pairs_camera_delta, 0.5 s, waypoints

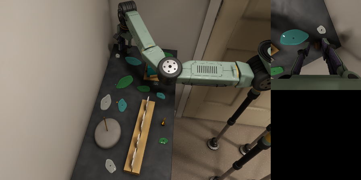R -56 -232 1170, -8 56 82, -76 -57 32, 36. Camera 840, 0 -60 -80

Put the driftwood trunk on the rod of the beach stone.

position x=-4 y=+11 z=+19 rotation rx=-2.8 ry=+3.5 rz=-2.6 grip=-19
